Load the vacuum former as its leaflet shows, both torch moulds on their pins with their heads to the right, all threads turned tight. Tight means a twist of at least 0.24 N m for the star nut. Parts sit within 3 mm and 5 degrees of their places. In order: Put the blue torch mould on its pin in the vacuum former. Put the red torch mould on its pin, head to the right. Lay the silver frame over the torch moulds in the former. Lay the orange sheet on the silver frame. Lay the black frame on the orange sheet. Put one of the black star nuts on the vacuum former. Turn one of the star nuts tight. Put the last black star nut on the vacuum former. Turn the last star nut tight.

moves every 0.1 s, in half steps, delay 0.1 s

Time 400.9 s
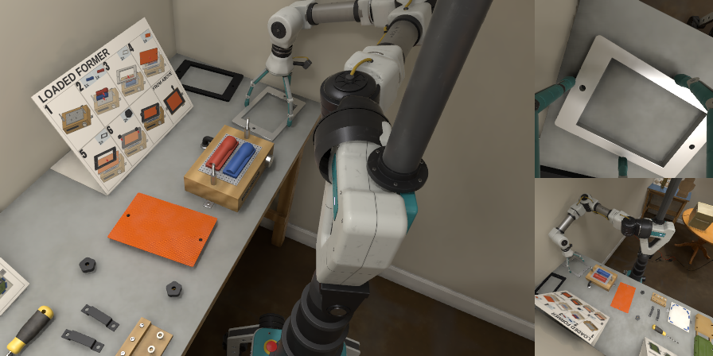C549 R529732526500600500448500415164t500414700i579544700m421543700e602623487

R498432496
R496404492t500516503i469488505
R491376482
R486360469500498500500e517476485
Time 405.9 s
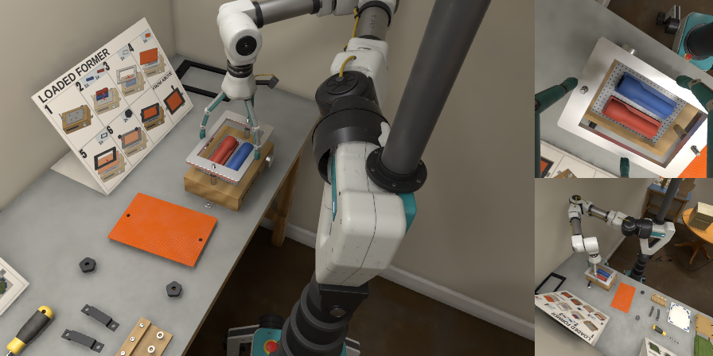C549 R500705461501600500459501409164t500417701i578547700m422547700e579618497

R502510496
R502510496
R502510496
R502508498
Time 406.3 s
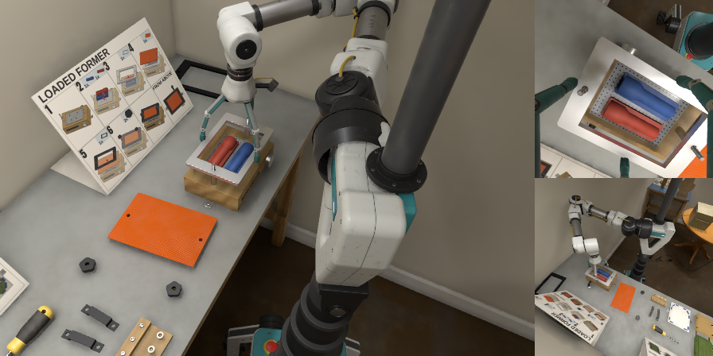C549 R500707461501600500459501409164t500417701i578547700m422547700e579618497

R502506498
hold
hold
hold
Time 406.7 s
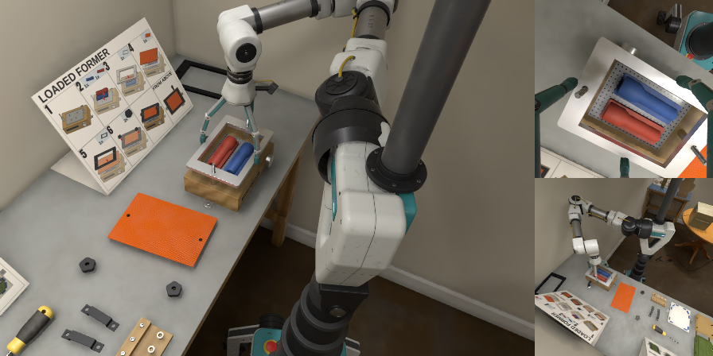C549 R500709461501600500459500409164t500417701i578547700m422547700e578618497

R500498496t500505501i474491505m526491505
Rt500502500i491498502m509498502
Rt500499500i500501500m499500500
R502498498i501501500m499501500
Rt500498500i501501500m499501500
Rt500498501i501501501m499502501
Rt500492500i504503499m496503499
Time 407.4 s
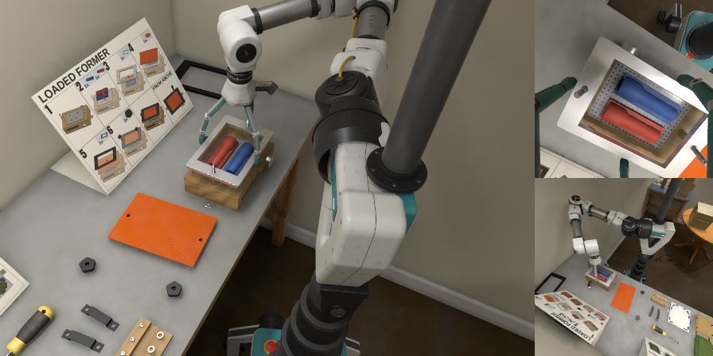C549 R500709461501600500459500409169t500415701i581548699m419548699e578618497

Rt500488498i507503497m493504497
Rt500489496i505502497m495502497
Rt500493497i502500499m498500499
hold
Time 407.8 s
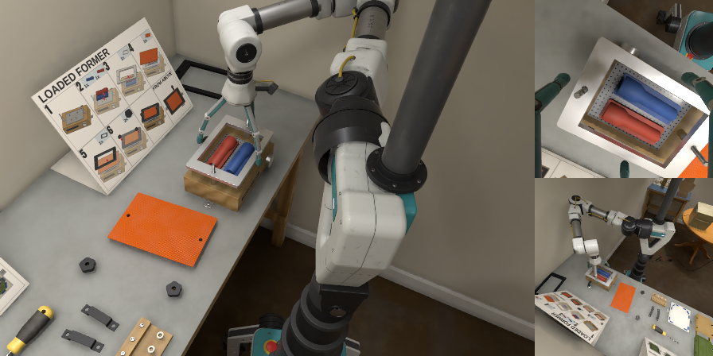C549 R500709461501600500459500409175t500403699i587551697m413551697e578618497

hold
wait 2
R496474492500488500500
R487450483500476500500
R464432456500454500500
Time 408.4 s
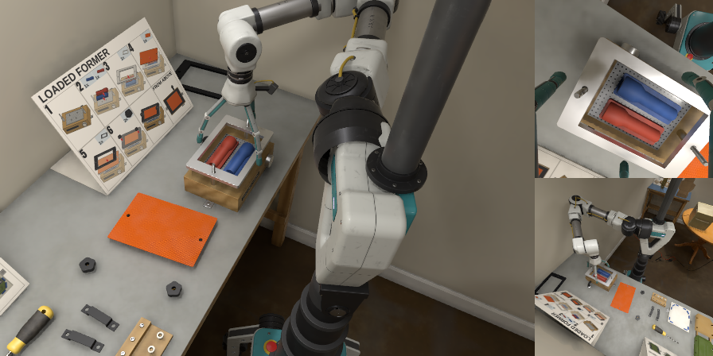C549 R500708461501600500460500408175t500400698i586550697m413551697e578618497

R440432427500436500500
R415448400500422500500
R400468385500416500500
R393490376500412500500e288588499
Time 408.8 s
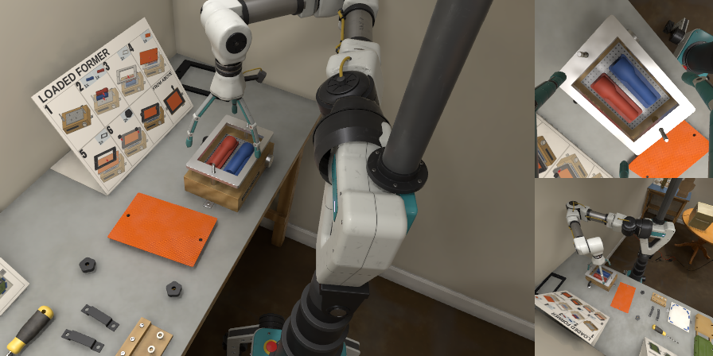C549 R491698451500600500491500400175t500400698i586550697m413550697e564624501

R391506374500412500500
R393520374500410502500
R395532373500410502500
R397546377500410502500
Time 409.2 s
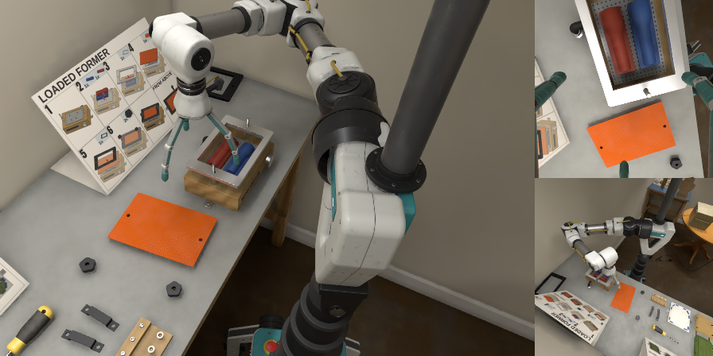C549 R471699429501600500547500412175t500400698i586550697m413550697e520642496

R404560383500412502500
R417580400500416502500
R436592419498424502500
R459588448498440502500
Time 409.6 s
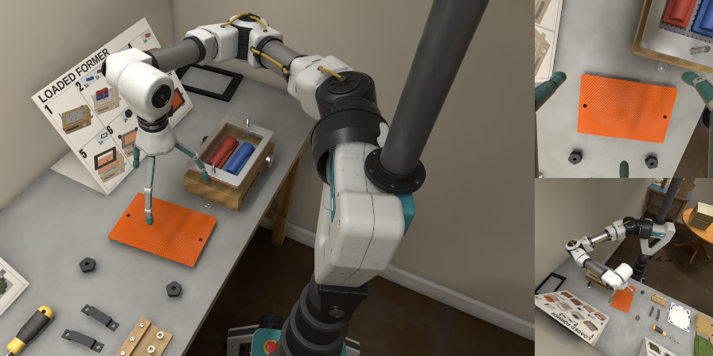C549 R456708412501600501581499441175t500400698i586550697m413550697e501649486

R481572473498458502500
R493544490e504510500
hold
R502506498500496502500
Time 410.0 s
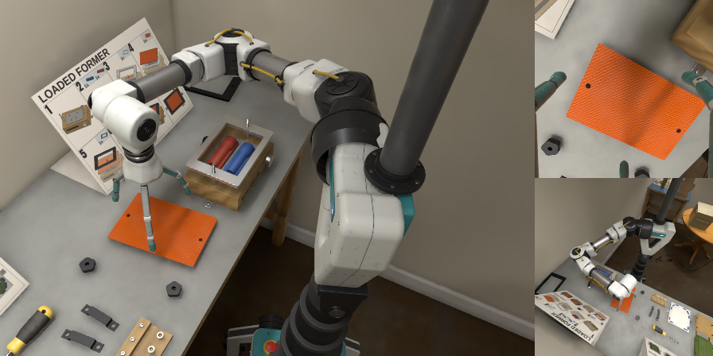C549 R451721406501600500594499466175t500400698i586550697m413550697e496655481

R502500498
hold
hold
R502510496
